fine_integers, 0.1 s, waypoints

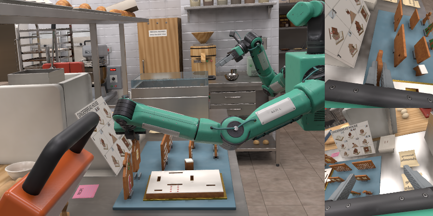R 437 -370 383, 82 21 -53, 16 -98 -13, 110. L 780 265 176, 0 -77 -63, -100 0 0, 9. Base. Camera 493 1798 582, 11 -98 -19, -99 -11 -5
43735,-36996,38286,-25876,-1145,-14046,11000,78043,26547,17595,16920,-16958,8006,865,0,0,0

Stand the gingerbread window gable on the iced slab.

43735,-36976,38290,-25874,-1152,-14061,11000,78008,26556,17960,16930,-16897,8001,0,-15,-35,-1
